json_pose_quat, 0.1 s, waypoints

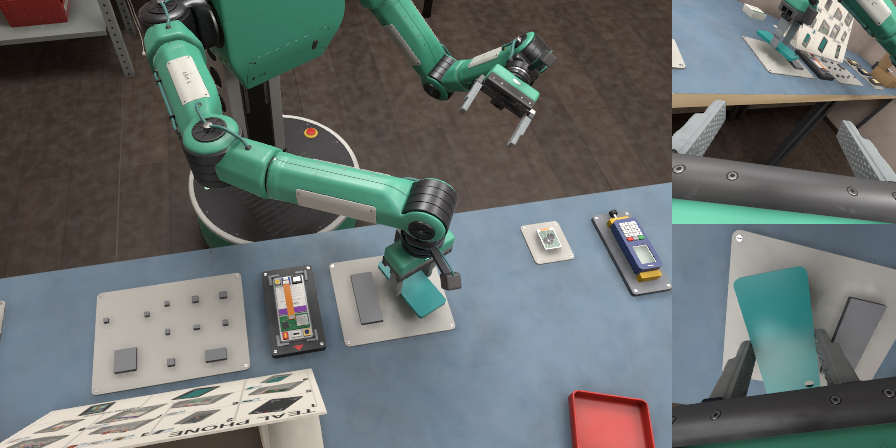R 780 -170 871, 0 0 -100, -6 -100 0, 58. L 615 177 914, 36 -92 -19, -85 -40 34, 110. Base. Camera 1087 -582 1755, -45 35 -82, 60 80 2
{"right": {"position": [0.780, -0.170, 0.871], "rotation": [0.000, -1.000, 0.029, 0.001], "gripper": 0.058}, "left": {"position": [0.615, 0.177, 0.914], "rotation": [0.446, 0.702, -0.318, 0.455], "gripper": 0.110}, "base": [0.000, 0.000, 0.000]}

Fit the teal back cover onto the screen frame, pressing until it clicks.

{"right": {"position": [0.774, -0.185, 0.876], "rotation": [0.000, -0.996, -0.092, 0.001], "gripper": 0.048}, "left": {"position": [0.616, 0.176, 0.914]}, "base": [0.000, 0.001, 0.000]}
